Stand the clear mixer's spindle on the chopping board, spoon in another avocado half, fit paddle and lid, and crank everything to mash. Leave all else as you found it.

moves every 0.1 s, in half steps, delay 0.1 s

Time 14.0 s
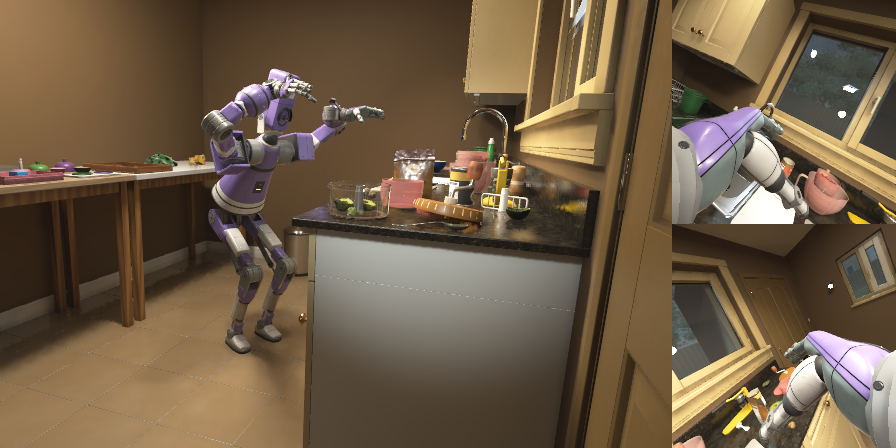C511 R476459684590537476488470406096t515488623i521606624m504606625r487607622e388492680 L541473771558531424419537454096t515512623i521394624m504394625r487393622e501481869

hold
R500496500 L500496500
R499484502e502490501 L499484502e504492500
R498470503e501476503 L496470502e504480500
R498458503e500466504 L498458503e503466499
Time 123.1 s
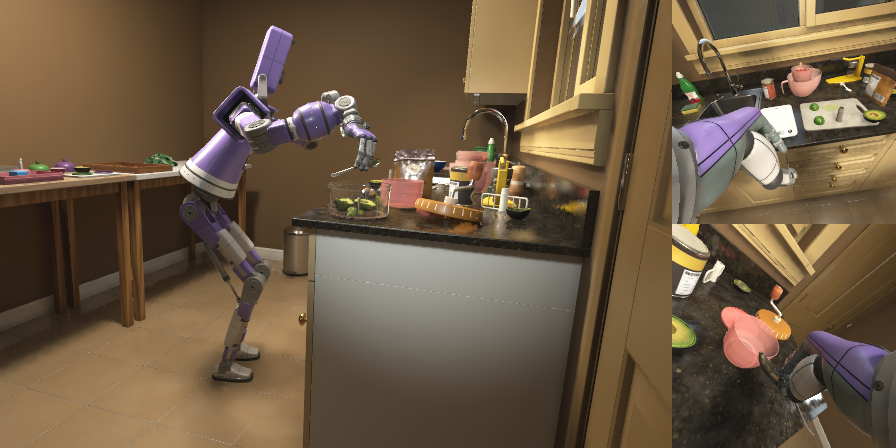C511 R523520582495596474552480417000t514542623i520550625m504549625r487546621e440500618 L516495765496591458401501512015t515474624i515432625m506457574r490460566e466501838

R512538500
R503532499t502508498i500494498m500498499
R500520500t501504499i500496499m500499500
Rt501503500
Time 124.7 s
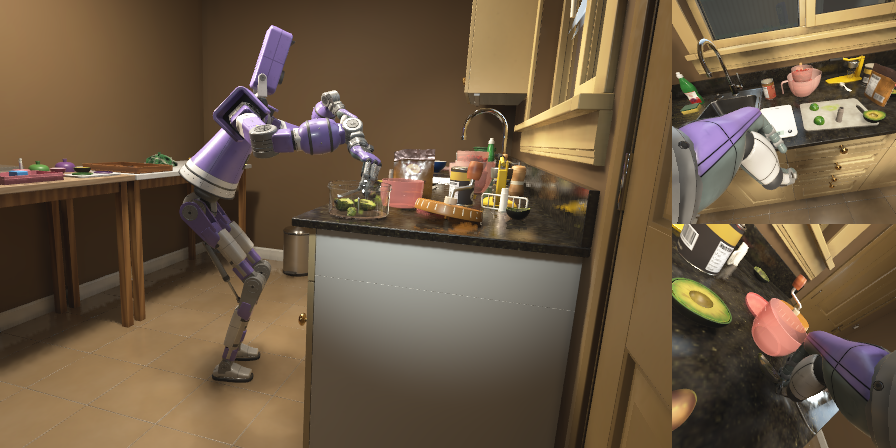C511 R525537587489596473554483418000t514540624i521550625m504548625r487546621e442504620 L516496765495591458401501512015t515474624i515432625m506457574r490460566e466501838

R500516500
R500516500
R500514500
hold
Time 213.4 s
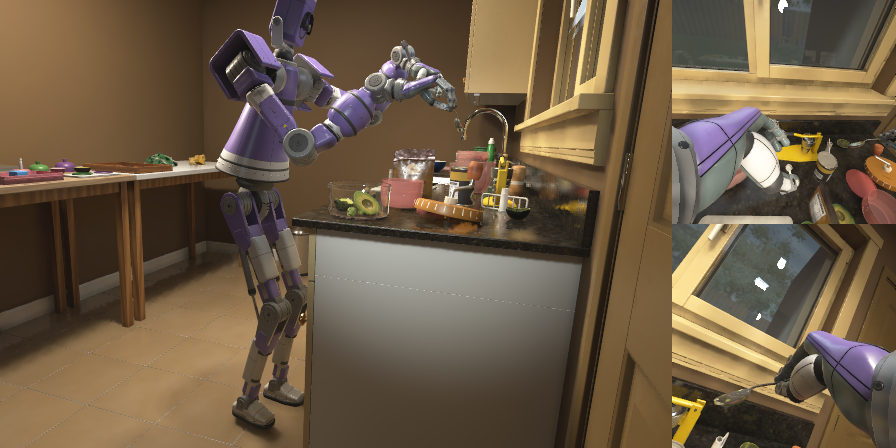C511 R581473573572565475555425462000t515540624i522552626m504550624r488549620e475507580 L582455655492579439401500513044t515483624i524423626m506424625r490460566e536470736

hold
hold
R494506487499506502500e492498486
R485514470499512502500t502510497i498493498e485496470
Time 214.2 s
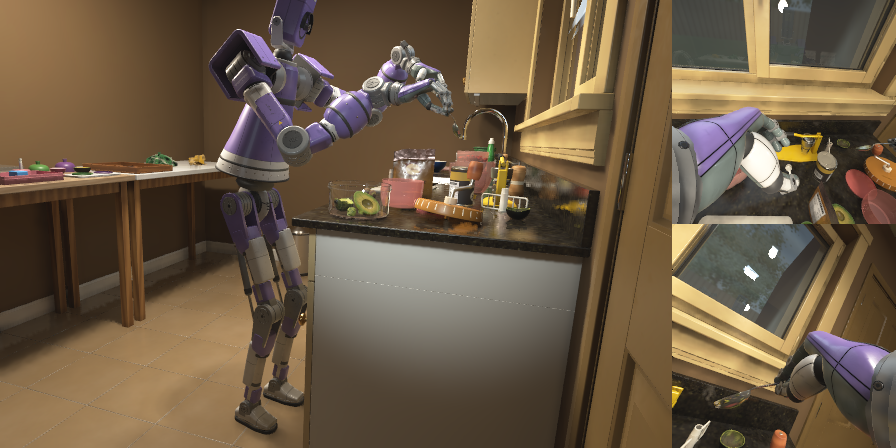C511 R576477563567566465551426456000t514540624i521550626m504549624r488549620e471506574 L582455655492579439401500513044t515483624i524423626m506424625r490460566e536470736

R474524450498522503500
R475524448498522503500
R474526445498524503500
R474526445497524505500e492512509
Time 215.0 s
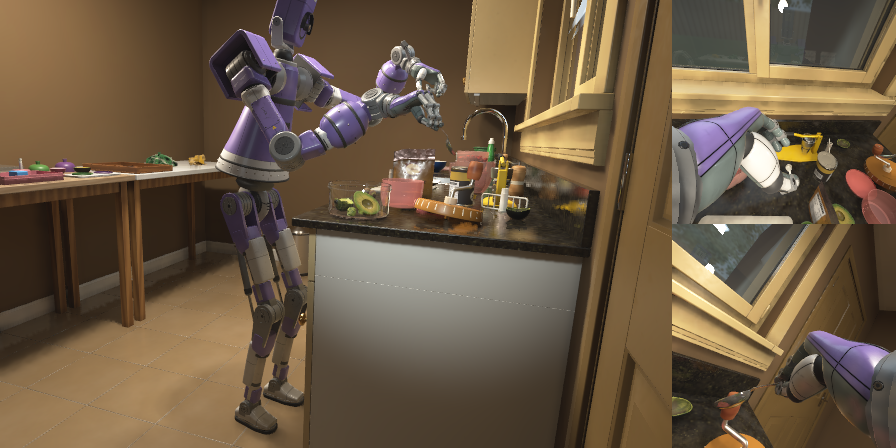C511 R564488541547568444539427444000t514540624i521550626m504549624r488549620e466510574 L582455655492579439401500513044t515483624i524423626m506424625r490460566e536470736

R476526446498522503500
R475524448497524505500t504510496
R473526447497524505500e495498493
R476524449498522503500e496496491
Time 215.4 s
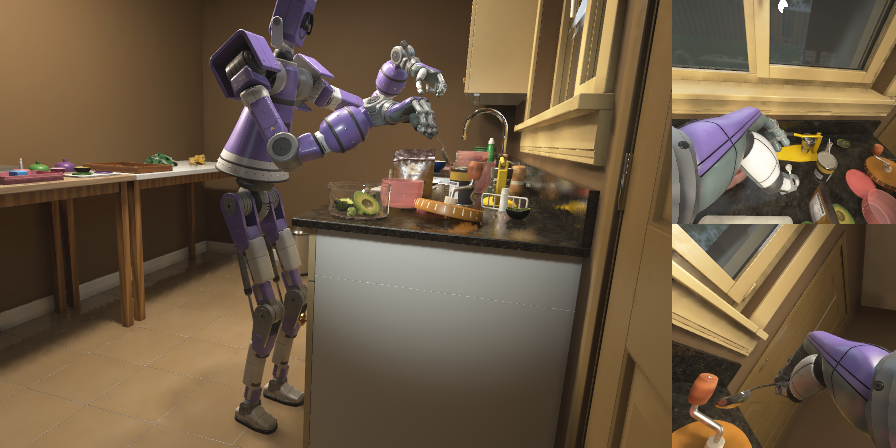C511 R559492531537568437532427440000t514540624i521551626m504549624r488549620e465511574 L582455655492579439401500513044t515483624i524423626m506424625r490460566e536470736

R474526445498524503500e500496493
R475524448498524503500e503496495
R475524448497524505500
R476524446497522505500
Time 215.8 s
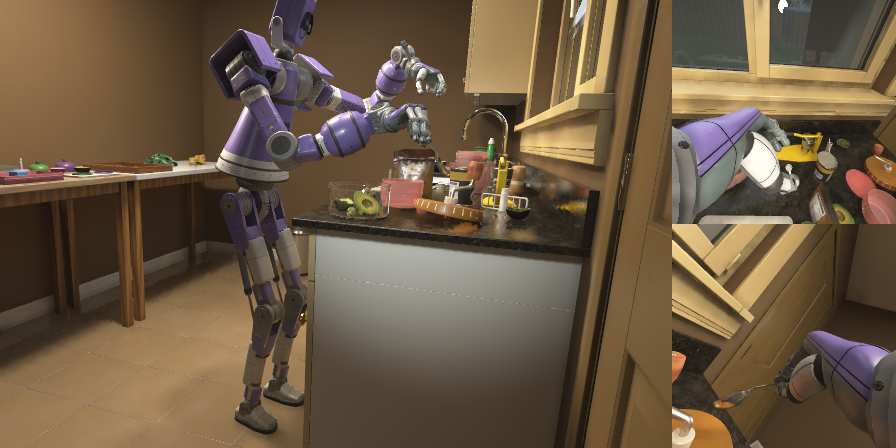C511 R553498518523568430523427436000t515540624i521550626m504549624r488549620e464510572 L582455655492579439401500513044t515483624i524423626m506424625r490460566e536470736

R478526446498520503500
R485528447498520503500
R497530450498516503500t503511497i499493497m500498499r500501501
R511530453499512502500
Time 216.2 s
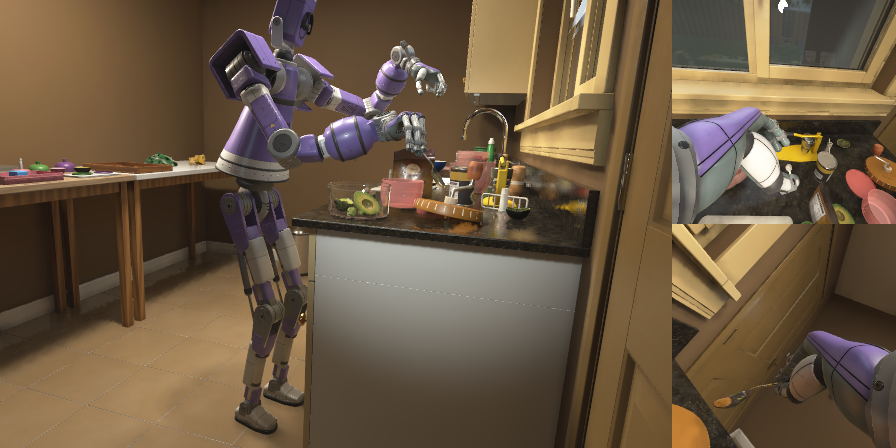C511 R548503508511567427516426434000t515540624i521550626m504549624r488549620e466508571 L582455655492579439401500513044t515483624i524423626m506424625r490460566e536470736

R526530460499508502500
R535528467e539462493
R539528472498502499500e542458495
R539526472
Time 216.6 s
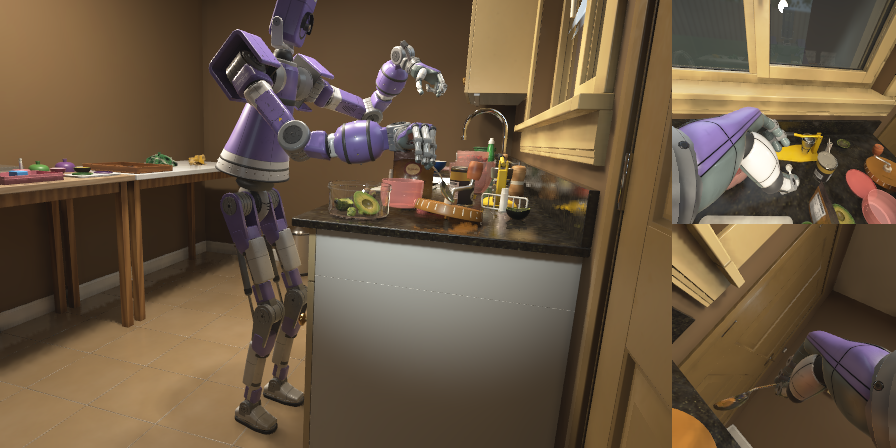C511 R553510499505567426513426434000t514539624i521549625m504548624r488550621e473502570 L582455655492579439401500513044t515483624i524423626m506424625r490460566e536470736

R536524477
R529516482
R517510491
R506504497
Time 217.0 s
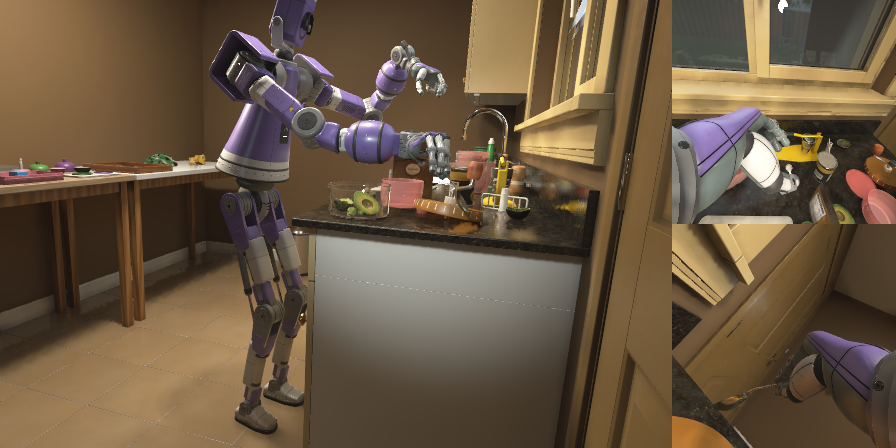C511 R560515494505566425512425435000t514539624i521549625m504548624r488550621e483493571 L582455655492579439401500513044t515483624i524423626m506424625r490460566e536470736

hold
hold
R495510501503504495500
R486520504506510490500
R482526503506514485500
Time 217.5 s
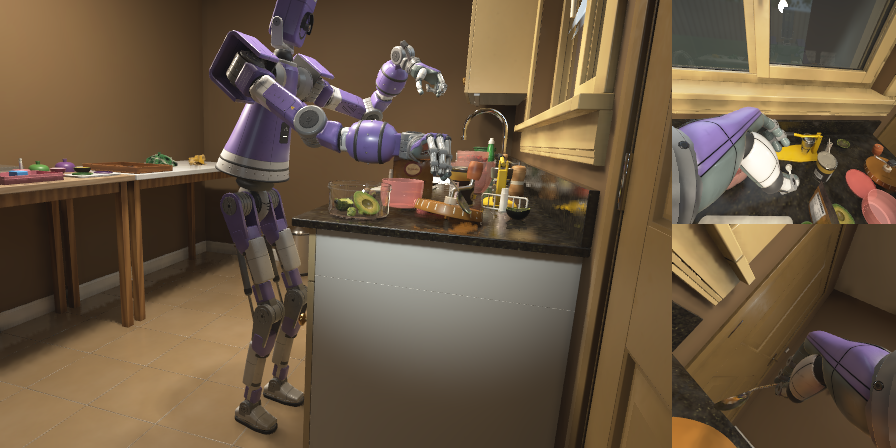C511 R560516494506567426511426434000t514539624i521549625m504548624r488550621e484492571 L582455655492579439401500513044t515483624i524423626m506424625r490460566e536470736

R482526503506514485500
R482528503506514485500
R482528503507514483500
R485526503506514485500
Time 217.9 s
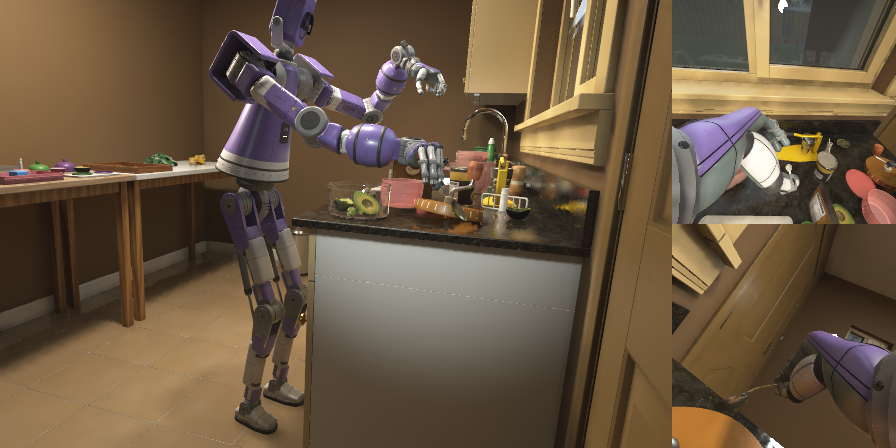C511 R557521495506570429497429430000t514539624i521549625m504548624r488550621e485492573 L582455655492579439401500513044t515483624i524423626m506424625r490460566e536470736

R490522501507512488500
R495520501507510488500
R495520501507508488500
R496518500506508490500
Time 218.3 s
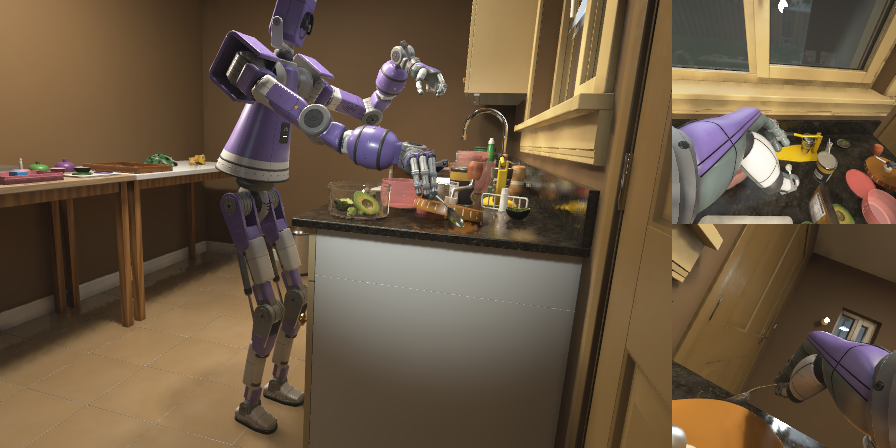C511 R554526495507572431483433428000t514539624i521549625m504548624r488550621e487490575 L582455655492579439401500513044t515483624i524423626m506424625r490460566e536470736

R494518499508508491500e532452509
R496516500508508486500e529452510
R494514499510510483500e504492500
R493516500511510481500e484524491
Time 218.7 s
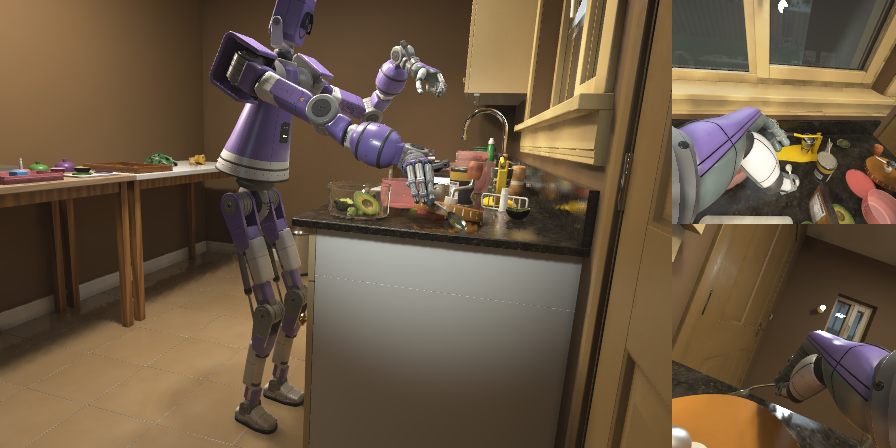C511 R553530495510575434473438426000t514539624i521550625m504549624r488550621e492482577 L582455655492579439401500513044t515483624i524423626m506424625r490460566e536470736

R492514498512510479500e477532489
R494512499510508478500e478526490
R491516499510506478500i500495498e479526492
R494514499509506477500t504512495e478526494
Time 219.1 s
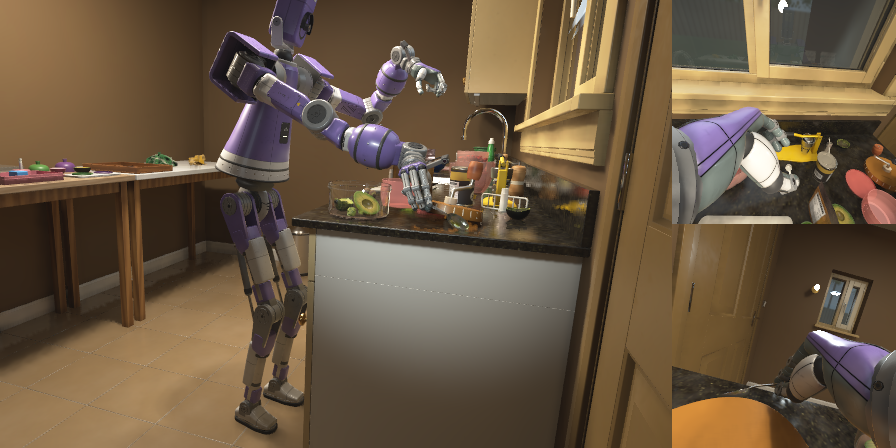C511 R552533495517578440460450423000t514539624i521550625m504549624r488550621e489487575 L582455655492579439401500513044t515483624i524423626m506424625r490460566e536470736

R494514499509506477500e478526494
R494518499509504480500e481524496
R497514498508504482500e483518497
R498506499504502489500e491510499
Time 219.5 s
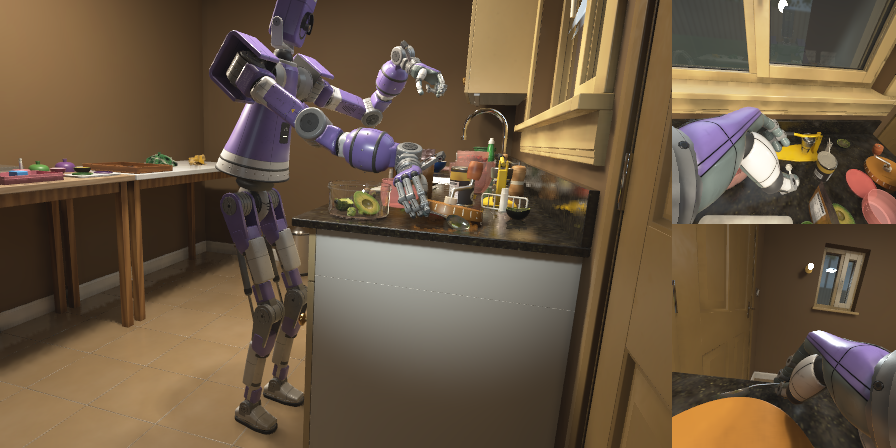C511 R551537495527579444450462422000t515539624i522549625m504549624r488550621e484493574 L582455655492579439401500513044t515483624i524423626m506424625r490460566e536470736

R497506501
hold
hold
R500500500
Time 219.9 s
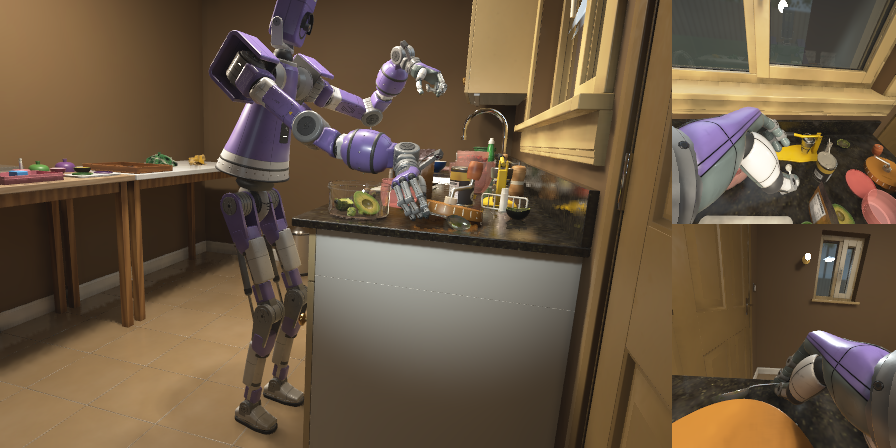C511 R551537495531578446447466422000t515539624i522549625m504548624r488550621e483494573 L582455655492579439401500513044t515483624i524423626m506424625r490460566e536470736

hold
Rt502506498i499498499m500499499
Rt501500500i500501500m500499500
Rt500499500m500501500r500501500
Rt500499500i500502501m500502500r500502500
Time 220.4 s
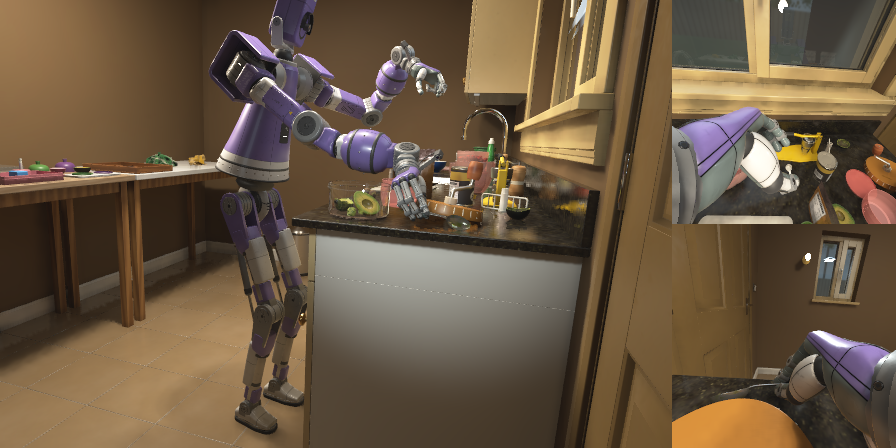C511 R551537495530578446447466422000t515537624i521549625m504548624r488550621e483494573 L582455655492579439401500513044t515483624i524423626m506424625r490460566e536470736

Rt500499500i500503501m500503500r500503500
Rt501499499i500505501m500504500r500504500
Rt501492500i500514500m500511501r500509500
Rt501488500i500515501m500512501r500509500
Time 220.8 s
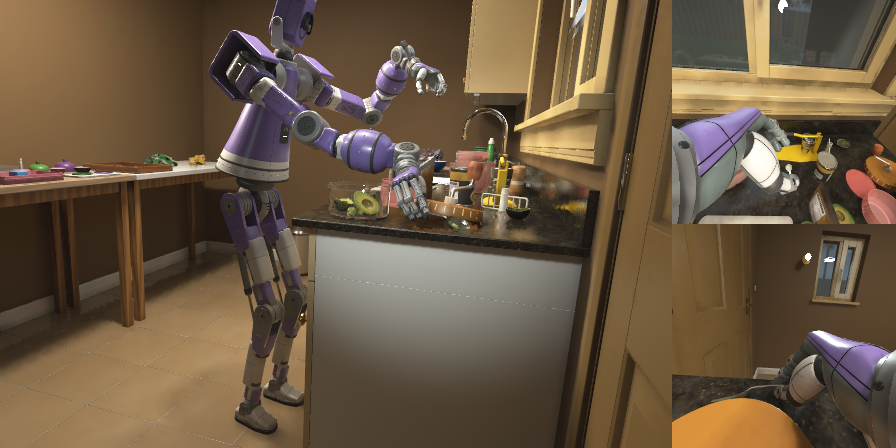C511 R551538495530578446447466422001t514535624i521551626m504551624r488553621e483494573 L582455655492579439401500513044t515483624i524423626m506424625r490460566e536470736

Rt500490500i500511499m500510501r500510500
Rt500496500
Rt500501500
Rt500503500
